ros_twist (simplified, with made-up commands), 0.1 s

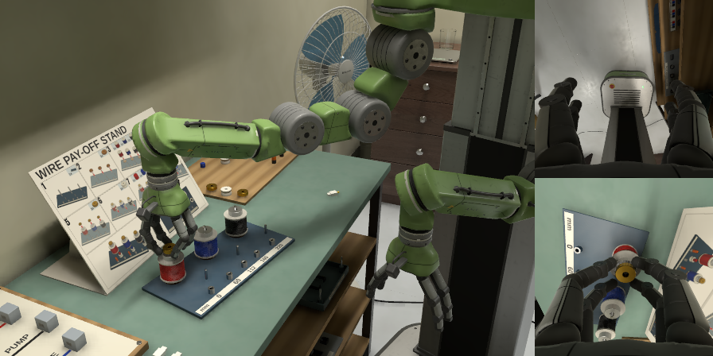R 616 -402 94, 0 0 -100, 37 -93 0, 20, tips 18 -17 147, 18 19 147, -18 16 147, -18 -18 147. L 388 34 30, 0 0 -100, 0 -100 0, 126, tips 18 74 147, 18 -74 147, -18 -74 147, -18 74 147. Base. Camera 1205 430 748, -65 -61 -45, -67 74 -3

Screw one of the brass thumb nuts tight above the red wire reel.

right_twist: {linear: {x: 0.001, y: 0.003, z: 0.007}, angular: {x: -0.01, y: -0.01, z: 2.04}}
right_gripper: {position: 0.017}
right_thumb: {thumb_x: 0.000, thumb_y: 0.000, thumb_z: 0.000}
right_index: {index_x: 0.000, index_y: 0.000, index_z: 0.000}
right_middle: {middle_x: 0.000, middle_y: 0.000, middle_z: 0.000}
right_ring: {ring_x: 0.000, ring_y: 0.000, ring_z: 0.000}
left_twist: {linear: {x: 0.000, y: 0.000, z: 0.000}, angular: {x: 0.00, y: 0.00, z: 0.00}}
left_gripper: {position: 0.126}
left_thumb: {thumb_x: 0.000, thumb_y: 0.000, thumb_z: 0.000}
left_index: {index_x: 0.000, index_y: 0.000, index_z: 0.000}
left_middle: {middle_x: 0.000, middle_y: 0.000, middle_z: 0.000}
left_ring: {ring_x: 0.000, ring_y: 0.000, ring_z: 0.000}
cmd_vel: {linear: {x: 0.000, y: 0.000}, angular: {z: 0.00}}
